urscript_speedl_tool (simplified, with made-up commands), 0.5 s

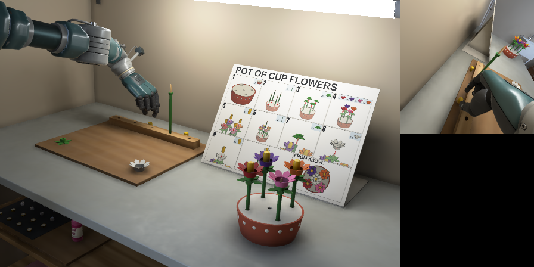R -150 473 1492, 13 98 18, 80 0 -59, 13, tips 15 27 125, 15 66 126, 6 44 74, -10 41 66, -22 39 60. Base. Camera 543, 1 34 94, 100 -3 0

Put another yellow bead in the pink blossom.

speedl(in_tool([-0.012, 0.002, 0.065, 0.00, 0.00, 0.00]), a=5)
rq_move(221)
set_thumb([0.000, 0.000, 0.000])
set_index([0.000, 0.000, 0.000])
set_middle([0.000, 0.000, 0.000])
set_ring([0.000, 0.000, 0.000])
set_little([0.000, 0.000, 0.000])
set_base([0.000, 0.000, 0.000])
